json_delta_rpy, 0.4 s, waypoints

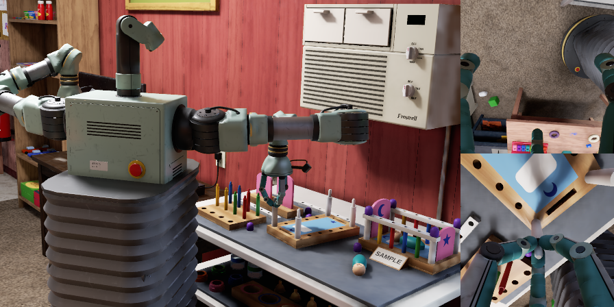R 318 -350 118, 0 0 -100, -90 44 0, 5, tips 0 -8 145, 9 6 146, -9 7 146. L 368 374 288, 0 0 -100, 0 -100 0, 142, tips 0 82 147, 71 -41 147, -71 -41 147. Base. Camera -1393 -652 669, 94 25 -23, 26 -97 2

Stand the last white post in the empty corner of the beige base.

{"right": {"position": {"x": 0.3, "y": -1.9, "z": -12.2}, "rotation": {"roll": -0.3, "pitch": 0.0, "yaw": -0.6}, "grip": 0.00, "thumb": {"thumb_x": 0.0, "thumb_y": 10.0, "thumb_z": -6.0}, "index": {"index_x": -16.1, "index_y": -10.0, "index_z": -10.0}, "middle": {"middle_x": 14.9, "middle_y": -10.1, "middle_z": -10.0}}, "left": {"position": {"x": 0.8, "y": -0.7, "z": 0.1}, "rotation": {"roll": 0.0, "pitch": 0.1, "yaw": 0.0}}, "base": {"forward": -0.2, "left": -0.3, "turn_left": 0.0}}
